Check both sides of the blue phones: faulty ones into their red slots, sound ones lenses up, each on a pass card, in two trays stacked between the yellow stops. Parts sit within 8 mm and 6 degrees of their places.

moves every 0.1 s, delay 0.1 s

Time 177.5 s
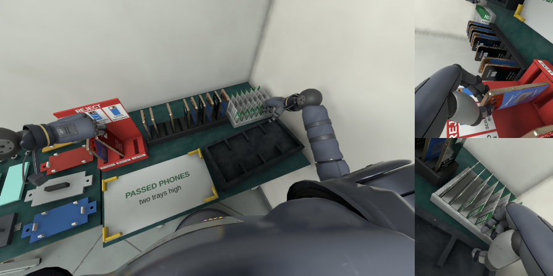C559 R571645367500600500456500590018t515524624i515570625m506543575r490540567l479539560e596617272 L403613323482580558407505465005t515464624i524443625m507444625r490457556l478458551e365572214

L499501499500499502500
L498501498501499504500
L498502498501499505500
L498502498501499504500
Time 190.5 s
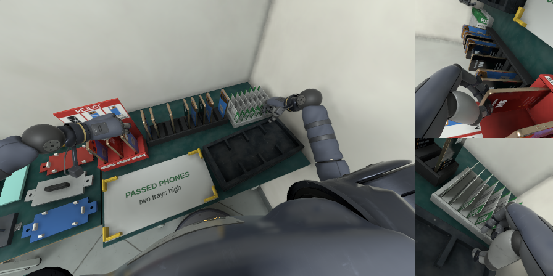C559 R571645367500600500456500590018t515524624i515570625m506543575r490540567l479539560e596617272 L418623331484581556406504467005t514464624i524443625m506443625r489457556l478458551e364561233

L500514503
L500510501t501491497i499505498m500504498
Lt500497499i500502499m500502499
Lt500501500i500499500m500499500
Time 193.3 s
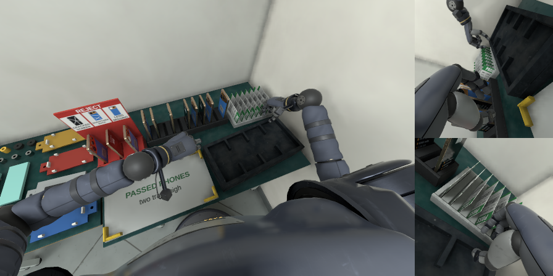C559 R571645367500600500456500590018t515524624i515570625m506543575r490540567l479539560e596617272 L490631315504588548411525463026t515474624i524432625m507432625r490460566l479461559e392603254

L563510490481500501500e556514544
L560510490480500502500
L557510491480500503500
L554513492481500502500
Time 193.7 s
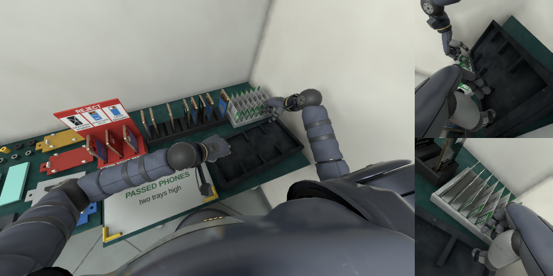C559 R571645367500600500456500590018t515524624i515570625m506543575r490540567l479539560e596617272 L515636310502598520410510457026t515474624i524432625m507432625r490460566l479461559e416608271

L550514492483499502500
L541516493487499501500
L531515494493499500500e528499507
L519512496497500499500e514495508
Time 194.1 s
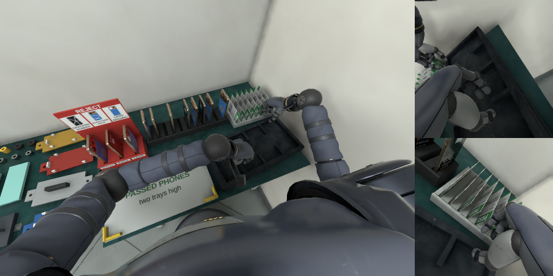C559 R571645367500600500456500590018t515524624i515570625m506543575r490540567l479539560e595617272 L532642307499600501411500455026t515474624i524432625m507432625r490460566l479461559e432609276

L509507498e506494507
L503503500
L501500500
hold
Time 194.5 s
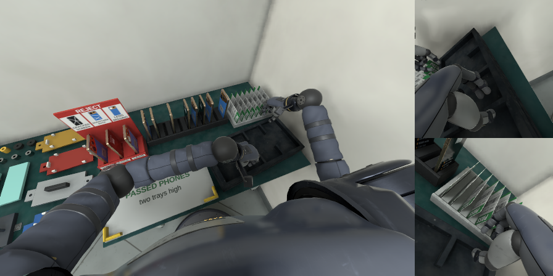C559 R571645367500600500456500590018t515524624i515570625m506543575r490540567l479539560e596617272 L536645306500600500410500456026t515474624i524432625m507432625r490460566l479461559e437607278

hold
R500503500 L500503500
R500508500 L499507500
R500514499500500499500 L499514499
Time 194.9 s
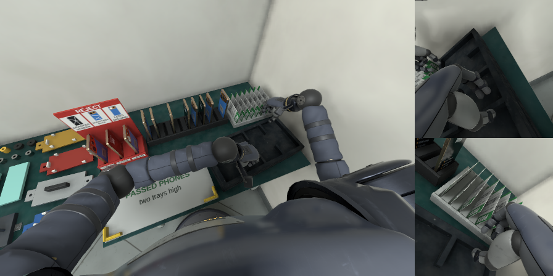C559 R571647367500600500456500590018t515524624i515570625m506543575r490540567l479539560e595618271 L536646306500600500410500456026t515474624i524432625m507432625r490460566l479461559e436608278

R501518499t500505500i500496500 L499519499t500495500i500503500m500504500
R501516500 L499516500t500494500i500504500
R500510500501500500500t500505500i500496500 L500510500i500504500m500504500
Rt500504500i500495500 Lt500495500i500504500m500505500
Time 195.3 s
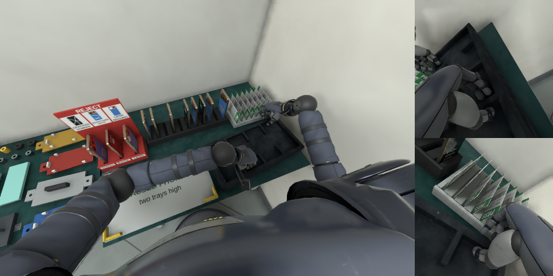C559 R571653367501600500456500590012t515528624i515567625m506543574r490540567l479539560e594619270 L536653306500600500410500456018t515469625i524436625m506436625r490460566l479461559e436610276

R500502499t500504500 L500501500t500496500i500504500
Rt500504500i500495500 Lt500496500i500504500m500505500
R500500500t500504500i500495500 Lt500495500i500504500m500505500
Rt500504500i500495500 Lt500500499i500504500m500505500
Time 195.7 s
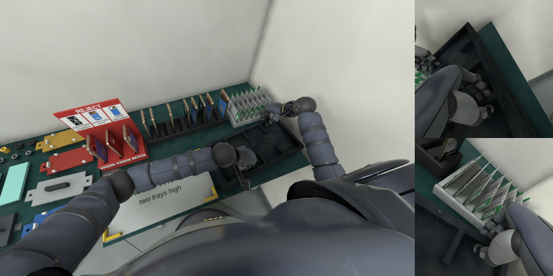C559 R571653367500600500456500590005t515532624i515562626m506543574r490540567l479539560e594619269 L536653306500600500410500456009t515465625i524440625m507441625r490460566l479461559e436610276

Rt500501500i500499500l500500499 Lt500501500i500504500m499500500
Rt501504498i501496498m500500498r500500498l500500498 Lt500498499i500501500m500501499
Rt500504498m500500497r500500497l500500497 Lt501492499m500502499r500500499l500500499
Rt500507499i501494499 Lt501492498m500503499r500500497l500500498
Rt500506499m500500497r500500497l501500497 Li499501499l500500497
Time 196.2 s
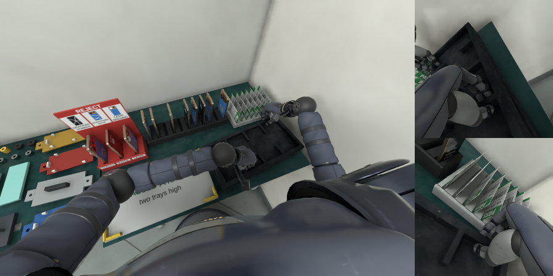C559 R571653367501600500456500590004t515533624i516560625m506544572r490540564l478539558e594619269 L536653306500600500410500456008t515465625i524441626m507442625r490460565l479461559e436610276

Rm500500497l501501498 Lt500495499r500500497
R500497500m500500497r500501498 L500497500i499502499r500499498l500499498
R499494499 L499494499r500499498
R494489497 L494489498
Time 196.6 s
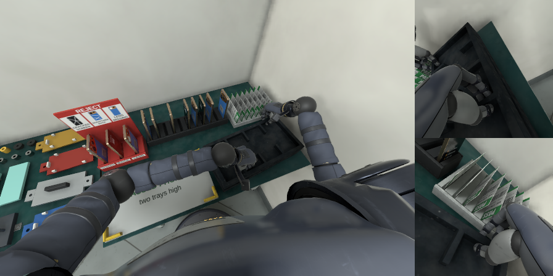C559 R571652367500600500456500590004t515533625i516560626m506544569r490541562l479540555e594619270 L536652306500600500410500456007t515464625i523441625m506442626r490459562l478460556e436610276

R488487494 L487487495
R475488489500501500500 L474488490
R463492483 L461492484500501500500
R456496479499501500500e481513490 L453497481
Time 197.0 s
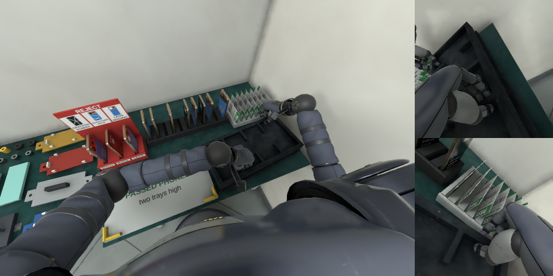C559 R563648364500600501456500590003t515533624i516560626m506544569r490541562l479540555e592620268 L528648303500600500410500456007t515464625i523441625m506442626r490459561l478460555e425609274

R453499478500501500500 L450500480499502501500
R451501478500502500500 L448502479e448492479
R450502477 L446502479500502500500e446488475
R449502476499501500500 L445502478500502500500e446485469
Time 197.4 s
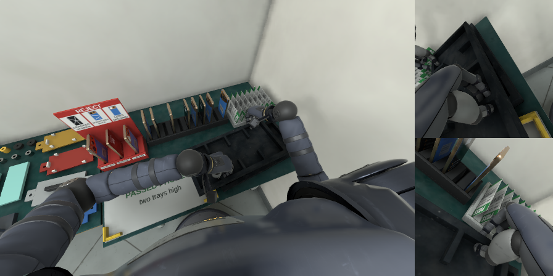C559 R546648356501600500458500591003t515533624i516560626m506544569r490541562l479540555e585625264 L510647295500600500410500457007t515464625i523441625m506442626r490459561l478460555e410608267

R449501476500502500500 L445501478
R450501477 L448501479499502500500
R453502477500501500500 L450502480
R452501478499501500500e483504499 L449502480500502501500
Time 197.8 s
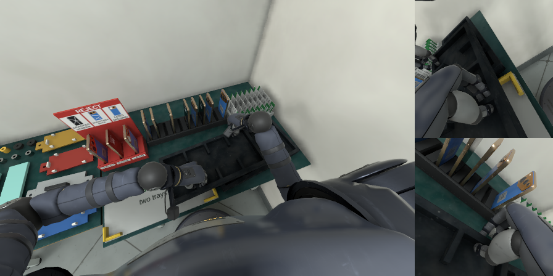C559 R522648344501600501460500592003t515534624i516560626m506544569r490541562l479540555e569630259 L484648285500600500408500460007t515464625i523441625m506442626r490459561l478460555e384598248

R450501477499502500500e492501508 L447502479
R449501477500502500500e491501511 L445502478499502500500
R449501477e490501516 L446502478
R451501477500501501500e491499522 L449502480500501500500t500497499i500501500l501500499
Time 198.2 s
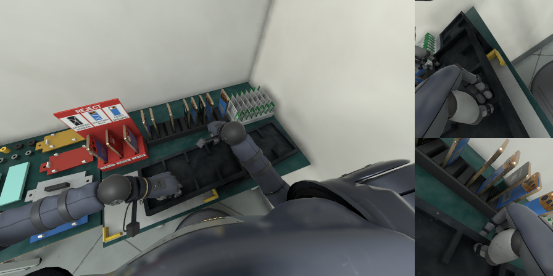C559 R500649334501600500463500593003t515534624i516560626m506544569r490541562l479540555e565631263 L461649276500600500407500463002t515461624i523443625m506444625r490459561l478460555e368581229

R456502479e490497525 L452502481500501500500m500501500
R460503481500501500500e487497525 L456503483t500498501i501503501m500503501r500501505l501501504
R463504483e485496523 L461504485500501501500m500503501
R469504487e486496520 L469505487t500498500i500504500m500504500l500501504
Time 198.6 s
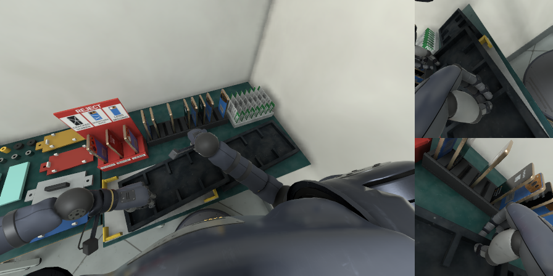C559 R482650325501600501464500593003t514533624i516560626m506544569r490541562l479540555e559629274 L441650268500600500407500463000t515459624i524444625m506446625r490460563l479460557e364566212

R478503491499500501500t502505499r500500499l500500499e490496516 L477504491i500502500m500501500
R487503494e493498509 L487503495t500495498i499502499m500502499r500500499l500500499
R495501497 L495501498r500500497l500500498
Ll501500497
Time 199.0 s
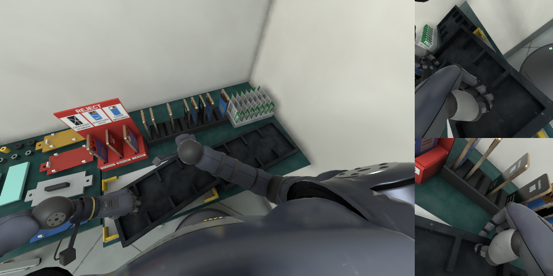C559 R474652322501600500464500593003t513533624i516560626m506544569r490541561l479540555e556629278 L433651264500600501407500464000t515457624i523447625m506448625r490460565l479461559e364562208

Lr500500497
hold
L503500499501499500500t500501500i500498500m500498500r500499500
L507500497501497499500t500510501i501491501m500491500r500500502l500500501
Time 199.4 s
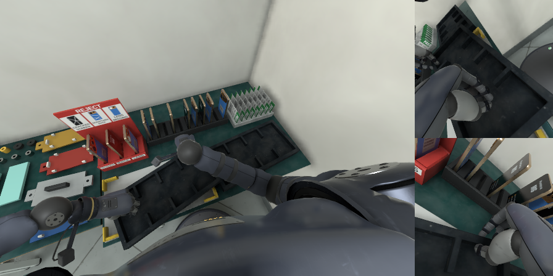C559 R473651322500600500464500593003t513533624i516560626m506544569r490541561l479540555e556629278 L433651264499600501407500464000t515457624i523447625m506448625r490460562l479461556e364562208

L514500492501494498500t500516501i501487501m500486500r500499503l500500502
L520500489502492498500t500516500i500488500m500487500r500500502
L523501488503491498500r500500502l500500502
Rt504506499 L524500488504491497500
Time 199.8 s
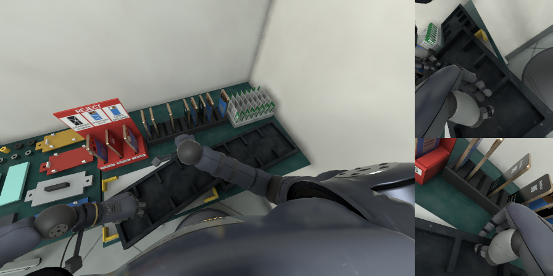C559 R474651322500600500464500593003t513533624i516560626m506544569r490541561l479540555e556629278 L439652261502600503411503455022t515472624i524434625m506434625r490460565l479461558e364564206

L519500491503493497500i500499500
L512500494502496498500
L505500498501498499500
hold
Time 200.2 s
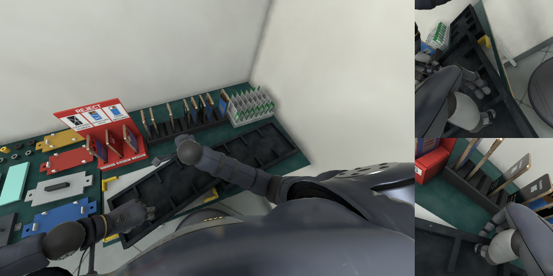C559 R474651322500600500464500593003t514533625i516560626m506544569r490541561l479540555e556629278 L446652258505600507415508448027t515474624i524432625m506432625r490460566l479461559e365566205

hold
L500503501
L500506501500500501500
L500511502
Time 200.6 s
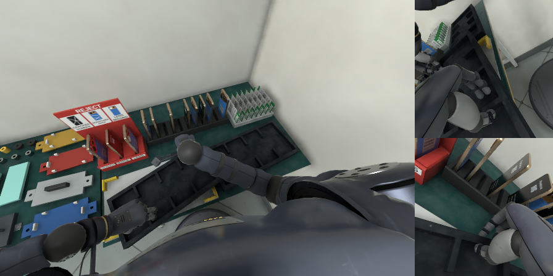C559 R474651322500600500464500593003t514534625i516560626m506544569r490541561l479540555e556629278 L446652258505600507415508448027t515474624i524432625m506432625r490460566l479461559e365567205

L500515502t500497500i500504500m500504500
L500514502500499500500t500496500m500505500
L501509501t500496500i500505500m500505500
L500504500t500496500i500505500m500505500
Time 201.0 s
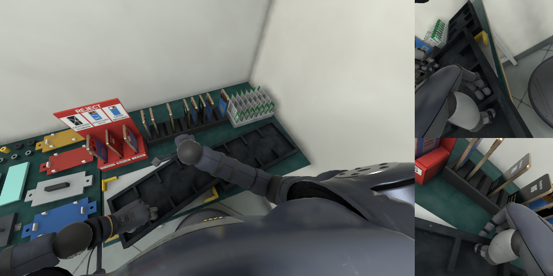C559 R474651322500600500464500593003t514534625i516560626m506544569r490541561l479540555e557629278 L446658259504600507415507447020t515472624i524435625m506436625r490460566l479461559e366571207

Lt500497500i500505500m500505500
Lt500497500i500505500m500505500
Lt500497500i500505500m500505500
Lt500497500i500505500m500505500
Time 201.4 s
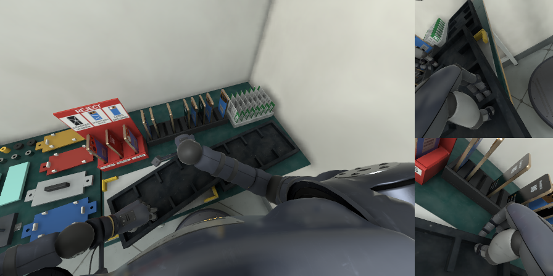C559 R474651322500600500464500593003t514534625i516560626m506544569r490541561l479540555e556629278 L446658259504600507415507447011t515468624i524441626m506442625r490460566l479461559e366571207

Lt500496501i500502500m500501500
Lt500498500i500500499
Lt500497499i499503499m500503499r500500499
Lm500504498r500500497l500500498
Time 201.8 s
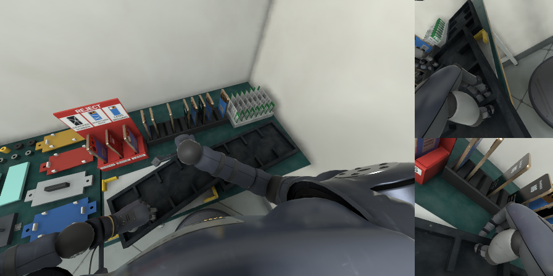C559 R474651322500600500464500593003t514534625i516560626m506544569r490541561l479540555e556629278 L446658259504600507415507447008t515466625i524442626m506442626r490460566l479461559e366571207

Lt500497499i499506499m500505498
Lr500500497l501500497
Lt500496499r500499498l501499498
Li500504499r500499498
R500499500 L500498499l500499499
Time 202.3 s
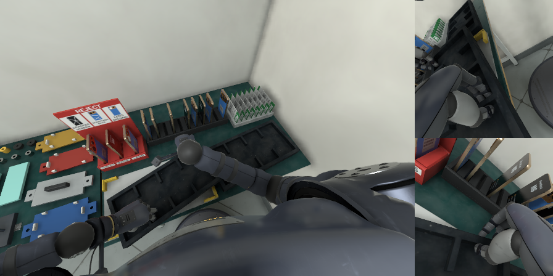C559 R473651321500600500464500593003t514533625i516560626m506544569r490541561l479540555e556629278 L446658259504600507415507447007t515466624i524444626m507444625r490459562l479460556e366571207

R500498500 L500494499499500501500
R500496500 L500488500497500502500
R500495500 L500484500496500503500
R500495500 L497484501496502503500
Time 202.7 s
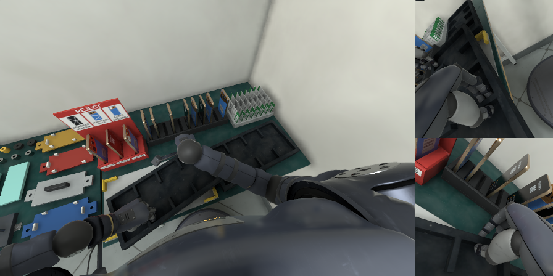C559 R474650321500600500464500593003t514533625i516560626m506544569r490541561l479540555e556628278 L446654259502600504415503447007t515466624i524443626m507444626r490459561l479460555e365570207

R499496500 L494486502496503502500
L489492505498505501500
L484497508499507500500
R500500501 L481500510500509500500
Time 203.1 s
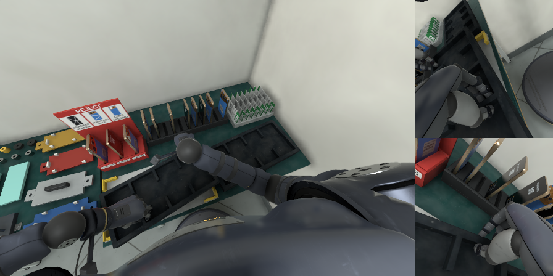C559 R473649321500600500464500593003t515533625i516559626m506544569r490541561l479540555e556628278 L442651261500600500412500453007t515466624i524444626m507444625r490459561l479460555e364565208

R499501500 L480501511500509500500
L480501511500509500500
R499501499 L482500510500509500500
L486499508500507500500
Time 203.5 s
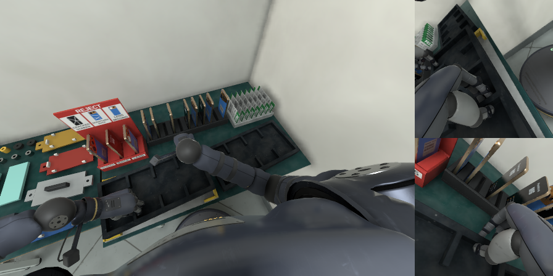C559 R473649321500600500464500593003t516533625i516559626m506544569r490541561l479540555e555628278 L433651265500600500406500465007t515467624i524444626m507444625r490459561l479460555e364563209

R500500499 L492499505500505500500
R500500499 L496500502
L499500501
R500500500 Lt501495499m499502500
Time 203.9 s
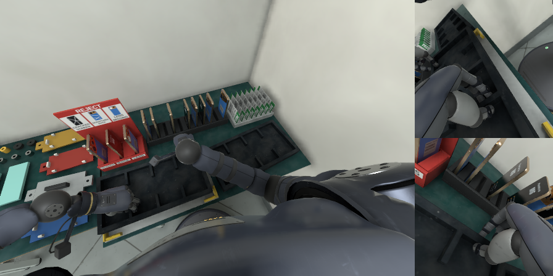C559 R473650321500600500464500593004t516533625i516560626m506544569r490541561l479540555e555629278 L431651267500600500405500469007t515467624i524444626m507444625r490459561l479460555e363563209

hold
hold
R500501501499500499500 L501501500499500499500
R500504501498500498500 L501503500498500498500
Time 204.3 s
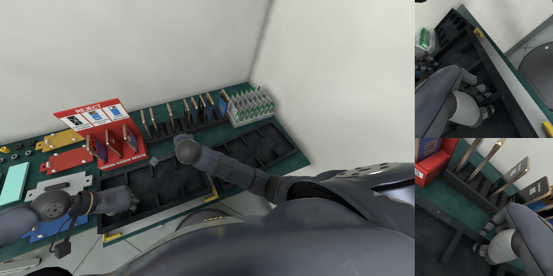C559 R473650321501600499464501593003t516533625i516560626m506544569r490541561l479540555e555629278 L431651267500600500405500469007t516467625i524444626m506444626r490459561l479460555e363563210

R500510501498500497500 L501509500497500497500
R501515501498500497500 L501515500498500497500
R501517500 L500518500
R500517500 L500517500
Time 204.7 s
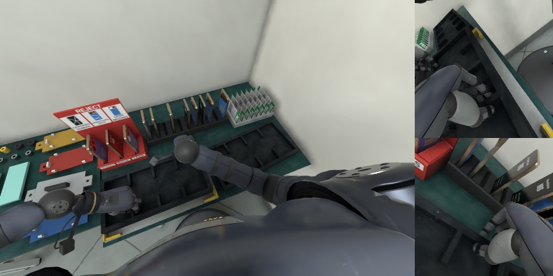C559 R473655321504600496464505593003t516533625i516560626m506544569r490541561l479540555e554629278 L431657267504600497405503469007t516467625i524444626m506444626r490459561l479460555e364566212

R500513500 L500512499
R500508500t500504499i500497499 L501507499t500496499i499503499
Rt500501500i500499500 L500503500t500499500i500501500m500501500
Rt500499500i500501500 L500500500499500500500t500501500i500499500m500499500
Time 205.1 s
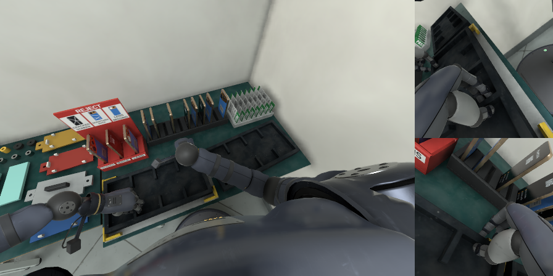C559 R473659322504600497464505593004t516533625i516560626m506544569r490541561l479540555e555629277 L432660267504600497405503469007t516467625i524444626m506445626r490459561l479460555e364568213

R501500500t500498500i500502500 Lt500502500i500498500m500497500
Rt501497500i500503500 Lt500503500i500496500m500496500
Rt500496500i499505500 Lt500505500i500495500m500495500
Rt499491499i499509499m500500502r500500502l500500502 Lt500509500i500490500m500487500r500500502l500500502
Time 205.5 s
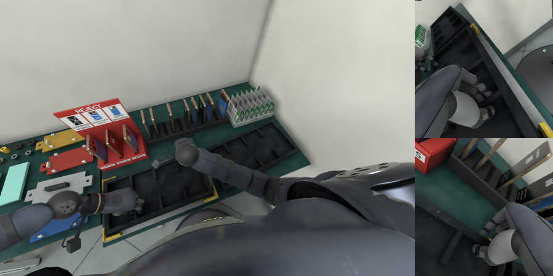C559 R473659321504600497464505593009t517530625i516563626m506544569r490541561l479540555e555629277 L431660267504600496405502469014t515470625i524440626m506441626r490459561l479460555e364568213

Rt499493499m500499503l500499503 L500500500i499492499m500487499r500501503l500501503
Rt499496499m500500505r500500503l500498503 Lm500493499
Ri500501500m500500502l500499503 Lm500499500r500500502l500501502
Rm500500502r500500502 Lm500502500r500500502
